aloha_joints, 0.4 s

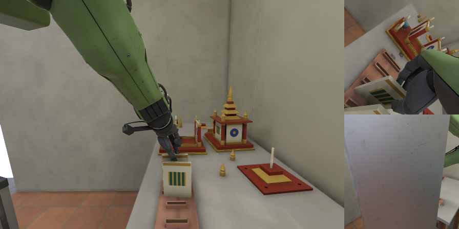R joints -45 39 104 -19 11, 245 -371 118, 12 -32 -94, 94 33 0, 26, tips 15 26 124, 24 67 125, 6 67 126, -10 40 66. Torso joints 927. Base. Camera -205 -534 354, 92 34 -19, 34 -94 -3
[-0.780, 0.679, 1.822, -0.340, 0.199, 0.27, 0.015, 0.026, 0.124, 0.024, 0.067, 0.125, 0.006, 0.067, 0.126, -0.010, 0.040, 0.066, 0.927, 0.000, 0.000, 0.000]

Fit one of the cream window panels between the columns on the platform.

[-0.779, 0.677, 1.819, -0.337, 0.197, 0.19, 0.015, 0.030, 0.124, 0.024, 0.062, 0.125, 0.006, 0.061, 0.126, -0.010, 0.040, 0.066, 0.927, 0.000, 0.000, 0.000]
